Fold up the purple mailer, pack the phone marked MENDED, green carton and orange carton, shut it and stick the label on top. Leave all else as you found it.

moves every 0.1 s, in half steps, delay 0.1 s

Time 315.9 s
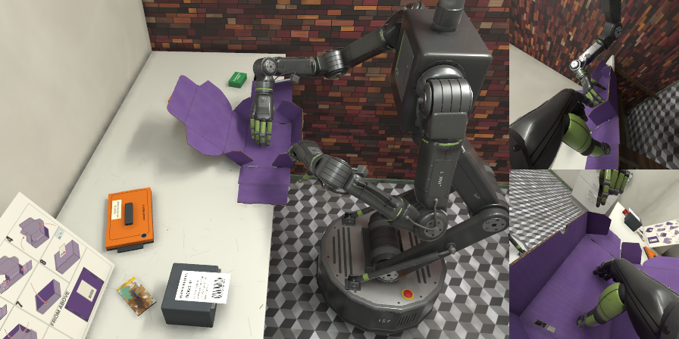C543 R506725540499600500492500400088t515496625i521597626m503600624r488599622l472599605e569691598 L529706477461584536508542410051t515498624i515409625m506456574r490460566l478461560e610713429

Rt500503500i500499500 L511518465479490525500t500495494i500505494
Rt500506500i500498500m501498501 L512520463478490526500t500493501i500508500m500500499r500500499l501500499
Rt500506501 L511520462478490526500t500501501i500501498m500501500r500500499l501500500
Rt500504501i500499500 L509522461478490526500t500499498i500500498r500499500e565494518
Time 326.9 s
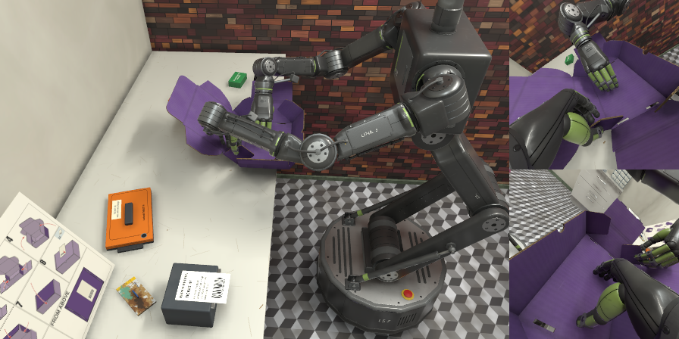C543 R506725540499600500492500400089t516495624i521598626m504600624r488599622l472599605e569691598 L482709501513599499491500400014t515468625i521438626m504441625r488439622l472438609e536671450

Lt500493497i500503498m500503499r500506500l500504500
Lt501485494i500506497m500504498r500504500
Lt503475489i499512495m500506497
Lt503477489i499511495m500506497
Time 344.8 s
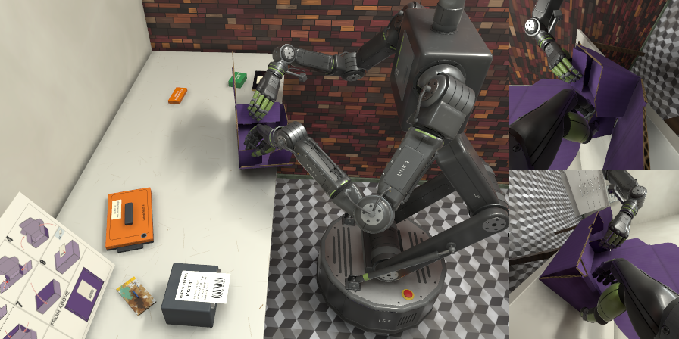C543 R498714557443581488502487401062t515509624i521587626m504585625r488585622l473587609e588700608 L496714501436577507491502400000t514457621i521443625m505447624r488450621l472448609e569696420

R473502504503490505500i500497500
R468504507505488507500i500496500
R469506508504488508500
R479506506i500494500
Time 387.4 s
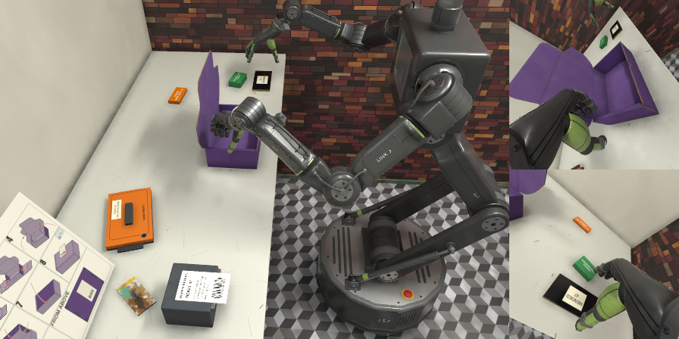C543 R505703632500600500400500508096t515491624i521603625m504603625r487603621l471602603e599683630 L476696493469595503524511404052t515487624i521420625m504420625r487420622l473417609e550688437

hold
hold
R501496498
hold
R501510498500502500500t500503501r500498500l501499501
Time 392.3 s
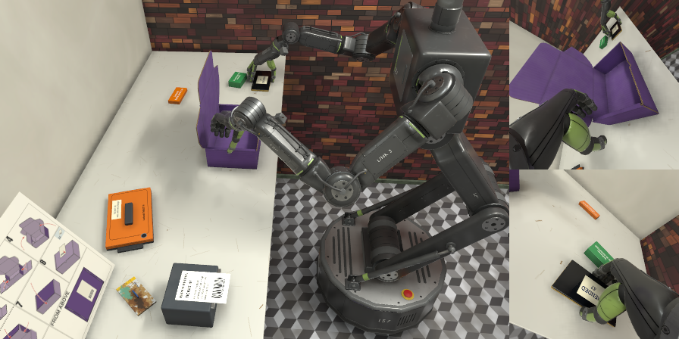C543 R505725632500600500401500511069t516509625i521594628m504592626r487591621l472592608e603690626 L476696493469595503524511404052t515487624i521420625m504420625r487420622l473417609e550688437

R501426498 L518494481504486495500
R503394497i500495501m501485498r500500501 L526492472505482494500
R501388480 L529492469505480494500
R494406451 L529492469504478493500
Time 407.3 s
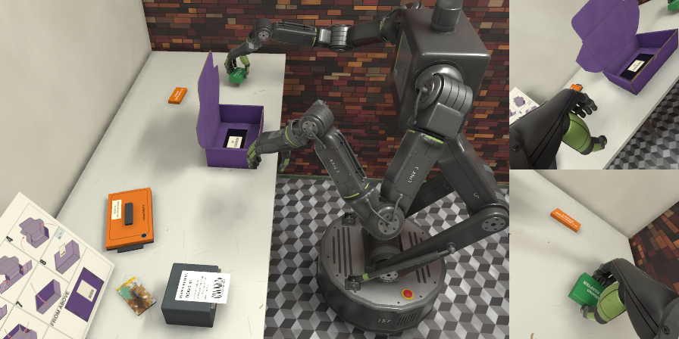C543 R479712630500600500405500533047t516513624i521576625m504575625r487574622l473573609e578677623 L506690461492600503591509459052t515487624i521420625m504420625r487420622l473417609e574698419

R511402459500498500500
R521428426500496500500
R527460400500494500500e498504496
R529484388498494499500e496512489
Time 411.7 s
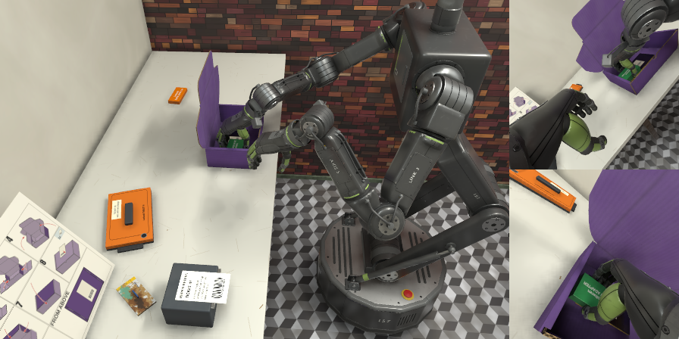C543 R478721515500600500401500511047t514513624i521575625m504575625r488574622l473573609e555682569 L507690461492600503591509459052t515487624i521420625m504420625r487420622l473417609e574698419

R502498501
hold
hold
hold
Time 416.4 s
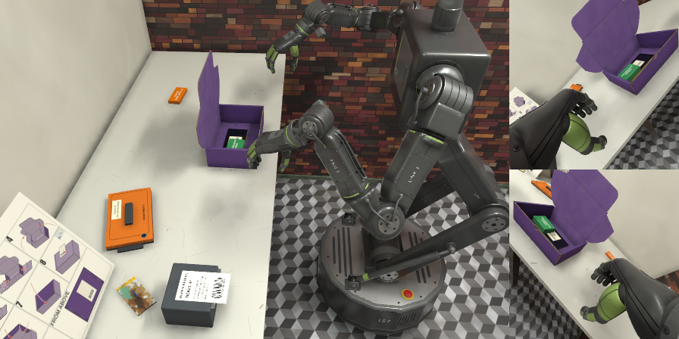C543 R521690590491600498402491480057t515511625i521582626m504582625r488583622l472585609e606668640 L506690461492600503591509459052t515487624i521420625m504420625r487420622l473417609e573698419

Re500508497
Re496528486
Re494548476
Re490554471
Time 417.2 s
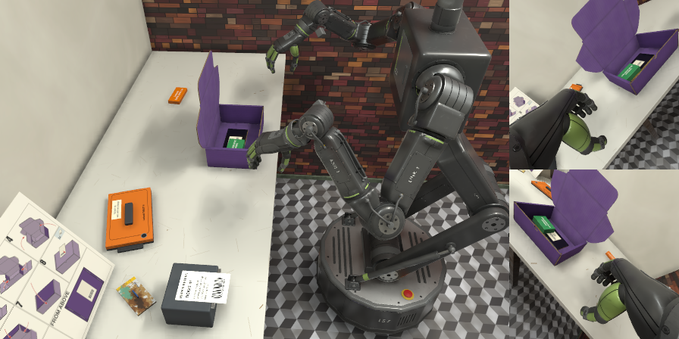C543 R521690590491600498403491480057t515511625i521582626m504582625r488583622l472585609e604682632 L506690461492600503591509459052t515487624i521420625m504420625r487420622l473417609e574698419

hold
hold
B502499501
B508493505
B518483510
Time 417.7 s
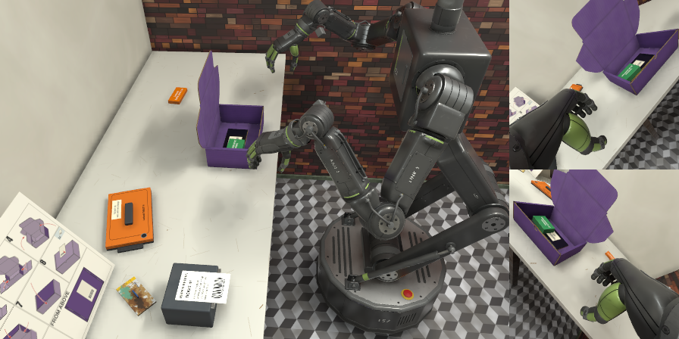C543 R521690590491600498403491479057t515511625i521582626m504582625r488583622l472585609e603683632 L506690461491600503591509459052t515487624i521420625m504420625r487420622l473417609e573698419

B528474516
B536467521
B542462524
B544460525
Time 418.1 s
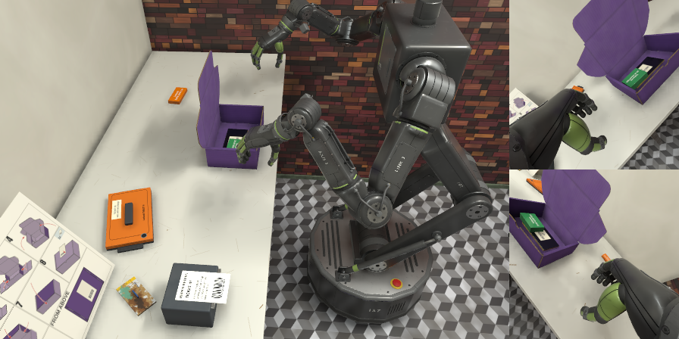C543 R505690598491600498404491474057t515511625i521582626m504582625r488583622l472585609e588683643 L498689468491600503593509464052t515487624i521420625m504420625r487420622l473417609e568698428

B544461524
B540465523
B534470520
B526477515
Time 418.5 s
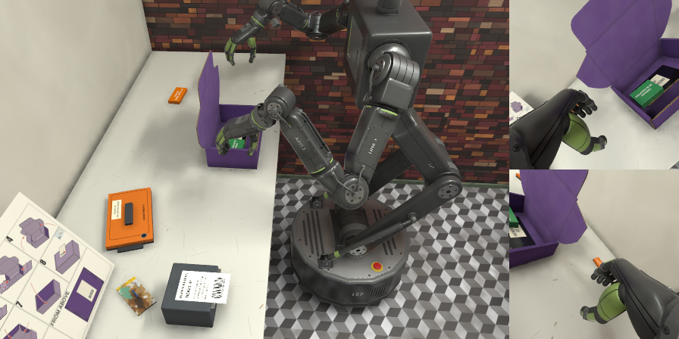C543 R481691608492600497406491467057t515511625i521582626m504582625r488583622l472585609e561683658 L483690478492600502595509471052t515487624i521420625m504420625r487420622l473417609e557698443

B516485509
hold
hold
hold
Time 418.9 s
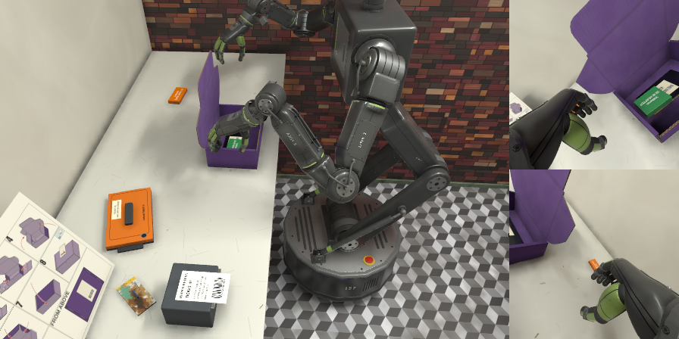C543 R474690611492600497407491465057t515511625i521582626m504582625r488583622l472585609e550683664 L479690481491600502596509473052t515487624i521420625m504420625r487420622l473417609e553698449

hold
hold
hold
hold
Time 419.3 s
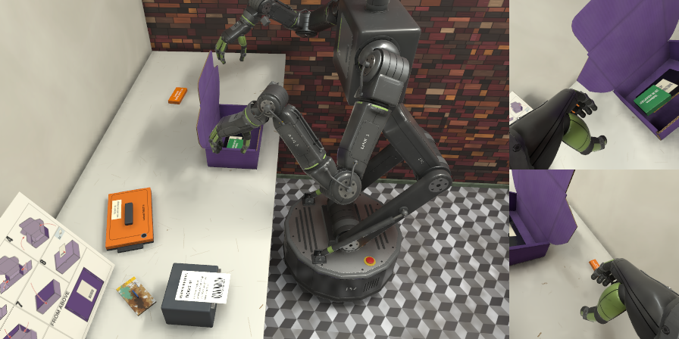C543 R475690610492600497407491465057t515511625i521582626m504582625r488583622l472585609e550683664 L480690480491600502596509473052t515487624i521420625m504420625r487420622l473417609e552698449

hold
hold
hold
R480502496500506500500t500495500i500506500m500505500r500506500l501503500
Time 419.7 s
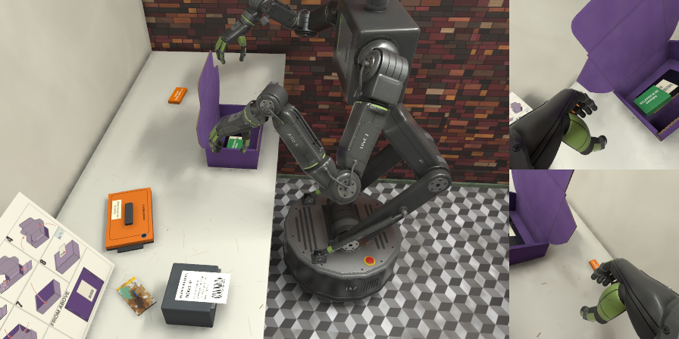C543 R475690610492600497407491465057t515511625i521582626m504582625r488583622l472585609e550683664 L480690480491600502596509473052t515487624i521420625m504420625r487420622l473417609e552698449

R455510494500514497500
R431516492501522496500
R411518491500526497500l499502500
R404518487500528497500
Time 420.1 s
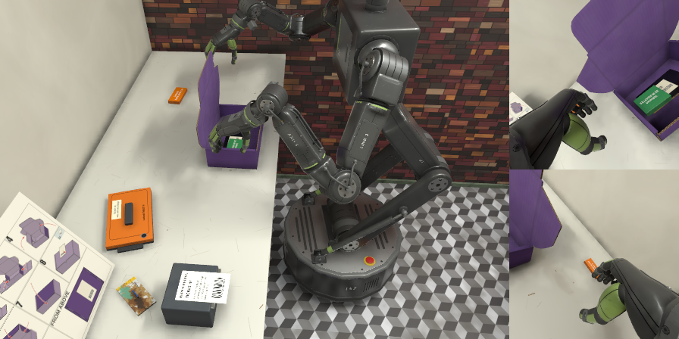C543 R463693609494600498403494477066t515506625i521588626m504587625r488588622l473588609e543684659 L480690480491600502596509473052t515487624i521420625m504420625r487420622l473417609e552698449

R404520487501530496500
R402520489503530497500
R402520489501530498500
R402520489500530497500
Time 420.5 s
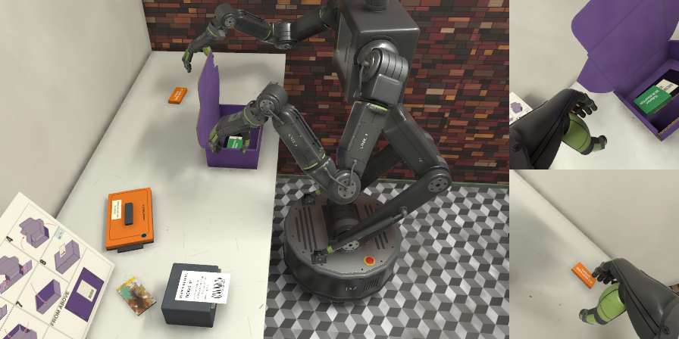C543 R442698607498600499400498498067t515506625i521588626m504587625r488589622l472589609e527685645 L480690480491600502596509473052t515487624i521420625m504420625r487420622l473417609e552698449

R407520490500530497500
R424516491501524498500
R445510493502516501500
R473504498502510501500
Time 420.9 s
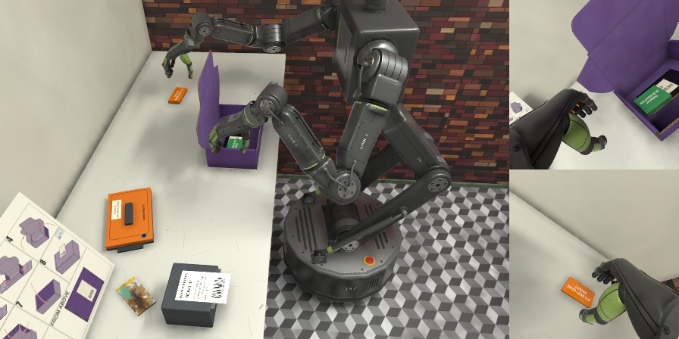C543 R423703604501600500402501518067t515506625i521588626m504587625r488589622l472589609e515680630 L480690480491600502596509473052t515487624i521420625m504420625r487420622l473417609e553698448

hold
R502498501
hold
R502502501
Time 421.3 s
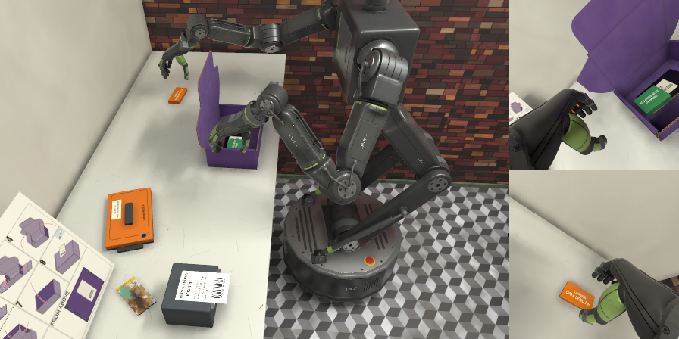C543 R421703604500600501402500521067t515506625i521588626m504587625r488589622l472589609e512678627 L480690480491600502596509473052t515487624i521420625m504420625r487420622l473417609e553698448

R499524504499500502500
R495548509
R497570510
R498578506
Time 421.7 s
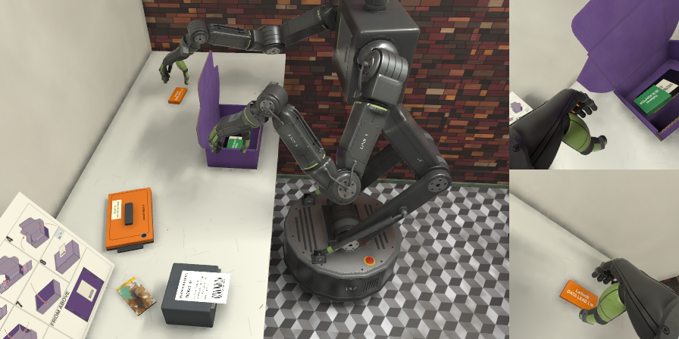C543 R420711605500600500402500521067t515506625i521588626m504587625r488589622l472589609e514680627 L480690480491600502596509473052t515487624i521420625m504420625r487420622l473417609e553698448

R499564504499500502500
R502542501
R503520500
hold
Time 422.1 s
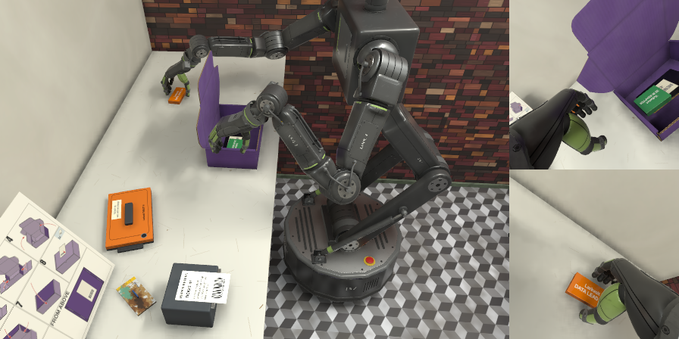C543 R420724606500600500402500520067t515506625i521588626m504587625r488589622l472589609e516685626 L480690480491600502596509473052t515487624i521420625m504420625r487420622l473417609e553698448

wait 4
R500496500
hold
R502496501
hold
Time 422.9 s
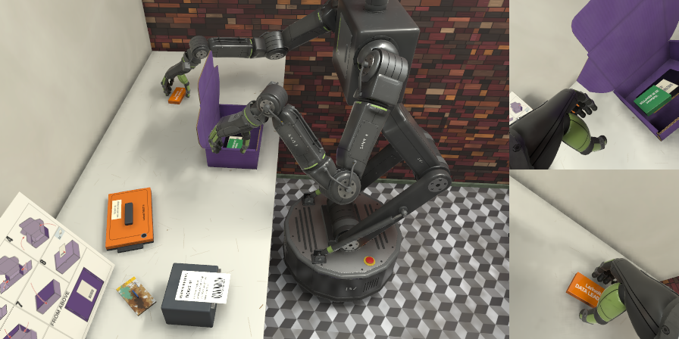C543 R420723606499600500402499520067t515506625i521588626m504587625r488589622l472589609e516685625 L480690480491600502596509473052t515487624i521420625m504420625r487420622l473417609e553698448

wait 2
R502500501
R502502501
R503504500
R503504500
hold
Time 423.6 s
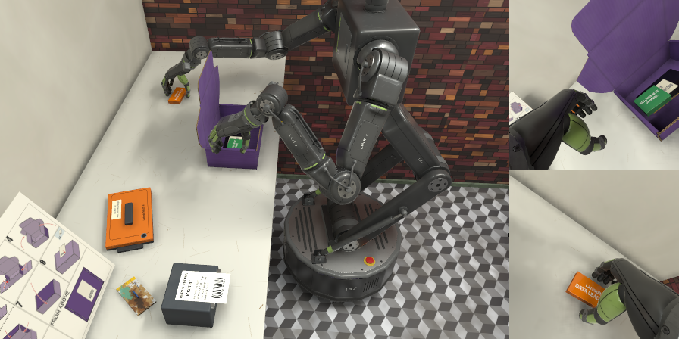C543 R420724606499600500402499521067t515506625i521588626m504587625r488589622l472589609e517685625 L480690480491600502596509473052t515487624i521420625m504420625r487420622l473417609e553698448

R502502501
R502502501
R503502500
hold
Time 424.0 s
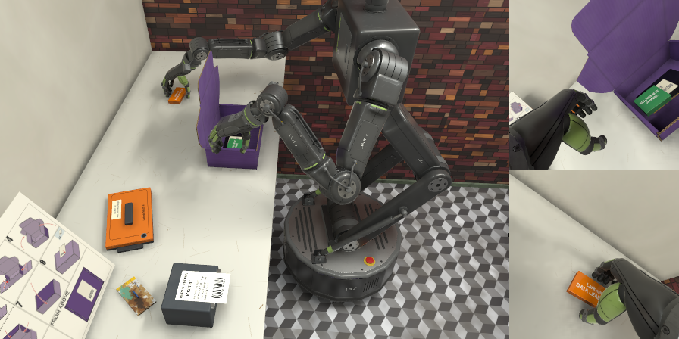C543 R420725606499600500402499520067t515506625i521588626m504587625r488589622l472589609e517685625 L480690480491600502596509473052t515487624i521420625m504420625r487420622l473417609e553698448

hold
Rt500504500i500496500m500495500r500495500l500497500
Rl500497500
Ri500496500m500495500r500495500l500498500
Rt500504500i500496500m500495500r500495500l500501499
Ri500496500m500495500r500495500l499503498
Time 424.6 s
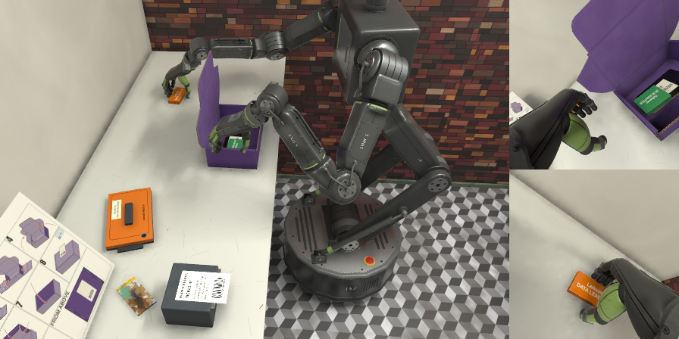C543 R420725606500600500402500520062t515507625i521584626m504583625r488584622l473583611e517685625 L480690480491600502596509473052t515487624i521420625m504420625r487420622l473417609e553698448

Rt500504500i500495500m500495500r500495500l499504498
Rt500505500i500495500m500495500r500495500l499508498
Ri500495500m500495500r500495500
Ri500495500m500495500r500495500
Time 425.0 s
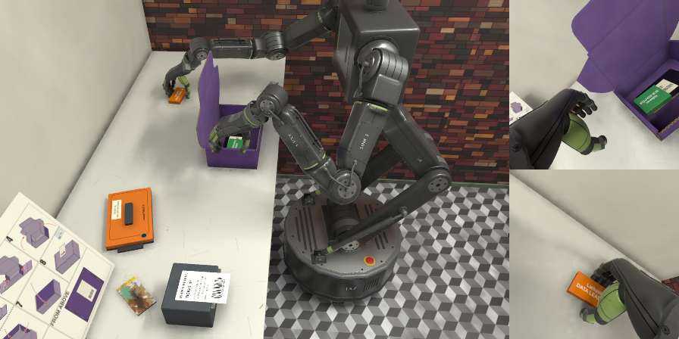C543 R420725606500600500402500520055t514508624i521579626m504577625r488578622l473584611e516685625 L480690480491600502596509473052t515487624i521420625m504420625r487420622l473417609e553698449

Rt501505500i500494500m500495500r500495500
Rt501506500i500494500m500495500r500495500
Ri500494500m500495500r500495500
R502500501t500506500i500494500m500495500r500495500
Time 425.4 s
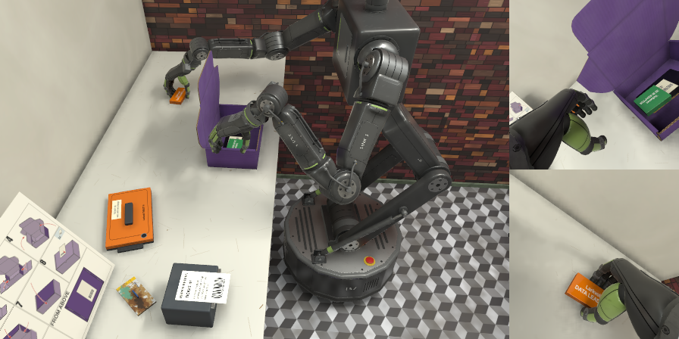C543 R420725606500600500402500520047t515510624i521572626m504571625r488572622l472590609e516685625 L480690480491600502596509473052t515487624i521420625m504420625r487420622l473417609e553698449

Rt500501500i500494500m500497500r500495500
Rt500506499i500498499m500499499r500495500
Rt501512499i499496499m500499499r500499500
Rt501517498i499495498m500498499r500498499
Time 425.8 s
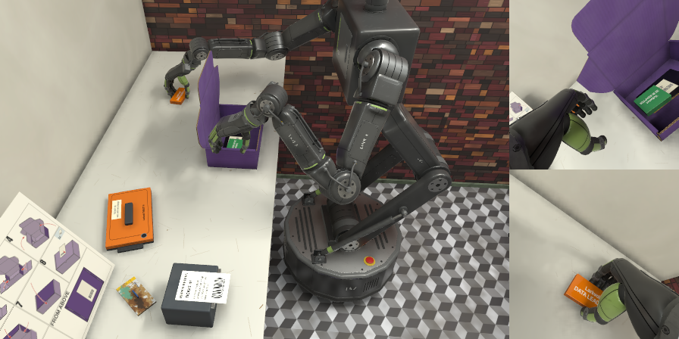C543 R420725606499600500402499520043t515510624i521568626m504568625r488567622l472590609e516685625 L480690480491600502596509473052t515487624i521420625m504420625r487420622l473417609e553698449

R502500501
Rt501516498i500492498m501496499
hold
Rt500515498
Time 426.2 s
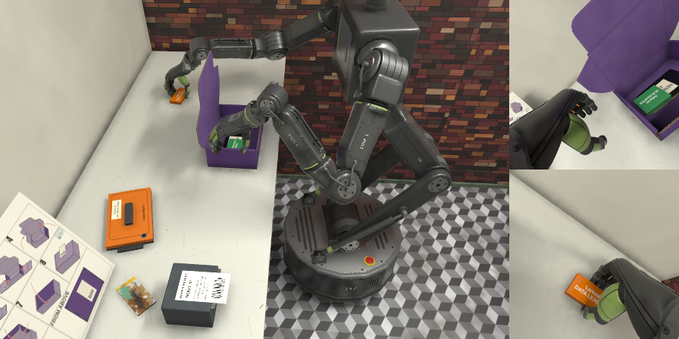C543 R420725606500600500402500520041t515512624i521569625m504568625r488567622l472590609e516685625 L480690480491600502596509473052t515487624i521420625m504420625r487420622l473417609e553698449

Rm500496499r500498500
Re502506491
hold
Re501506490
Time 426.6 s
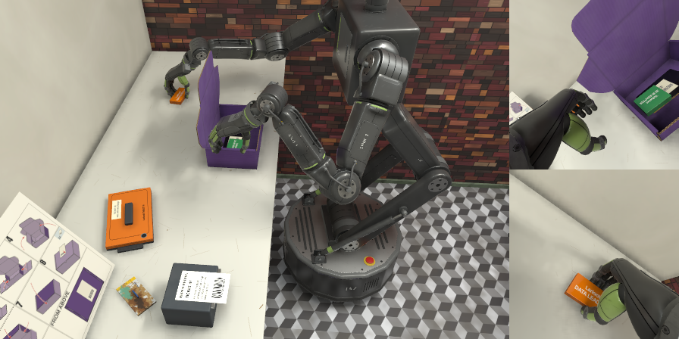C543 R420725606500600499402500520041t515512624i521569625m504568625r488567622l472590609e517686624 L480690480491600502596509473052t515487624i521420625m504420625r487420622l473417609e553698449

hold
hold
R503474503
R503444503
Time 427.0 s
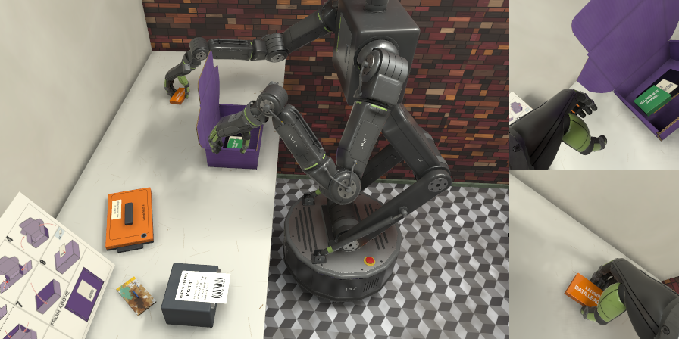C543 R420725606500600500402500520041t515513624i521569625m504568625r488567622l472590609e517686623 L480690480491600502596509473052t515487624i521420625m504420625r487420622l473417609e553698449

R503408503
R509388502500498500500
R537392505500490500500
R570414507500480503500t499515498r500497499
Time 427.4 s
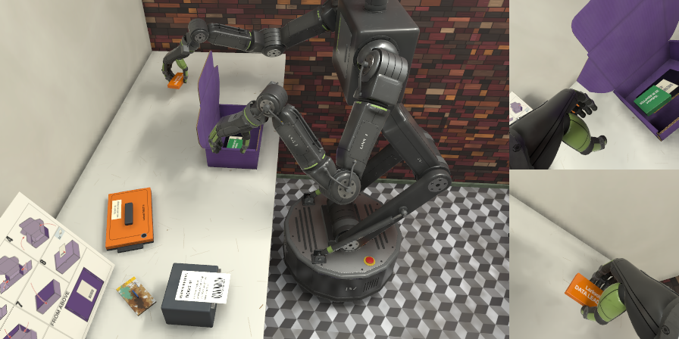C543 R421705606499600500402499519041t515513624i521569625m504568625r488568622l472590609e514682626 L480690480491600502596509473052t515487624i521420625m504420625r487420622l473417609e553698448

R599446510499472504500
R616470511499468504500
R623482512499466504500
R624484510500464503500
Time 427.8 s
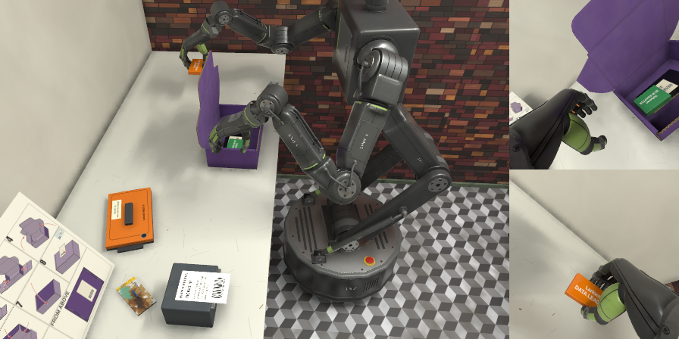C543 R443694608495600499400495498041t515513624i521569625m504568625r487567622l472590609e524686638 L480690480491600502596509473052t515487624i521420625m504420625r487420622l473417609e553698448

R624486510500464503500
R620486509500466503500
R597488509500472503500
R571490505499478502500
